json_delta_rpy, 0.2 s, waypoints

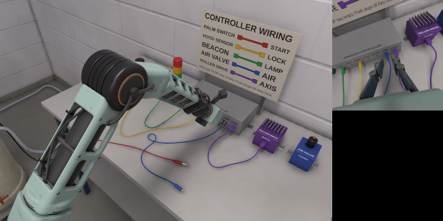R 752 -4 88, 68 -5 -74, -7 -100 0, 29. Base. Camera 69 -319 755, 57 50 -65, 67 -75 0

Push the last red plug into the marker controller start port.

{"arm": {"position": {"x": -32.0, "y": 5.7, "z": 17.5}, "rotation": {"roll": -0.3, "pitch": 0.0, "yaw": -11.0}}, "base": {"forward": -0.1, "left": 0.0, "turn_left": 0.0}}
